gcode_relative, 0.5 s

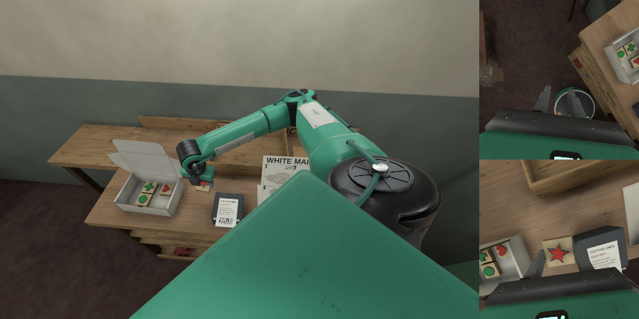R 493 -197 130, 7 -10 -99, -80 -60 0, 55. L 502 334 302, 21 0 -98, -2 -100 0, 34. Base. Head -41 50. Camera 112 -50 745, 48 -42 -77, -66 -75 0

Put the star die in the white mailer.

T1 G91 G1 X78.3 Y123.4 Z-12.9 A-0.1 B0.1 C3.3 S48.9
T2 G91 G1 X0.2 Y0.8 Z-0.3 A-0.1 B0.0 C0.0 S34.3
